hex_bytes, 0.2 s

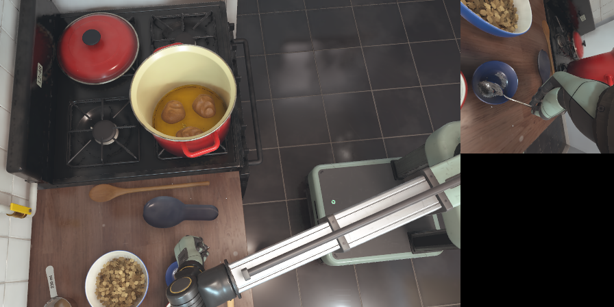R -65 1001 27, 47 87 13, -62 23 75, 0, tips 15 40 124, 25 50 125, 6 53 125, -11 43 56. Camera 1059, 1 96 29, 100 -1 0

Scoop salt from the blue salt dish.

7FC8168058CC7E77AEFFF800800800800800800800800800800800800
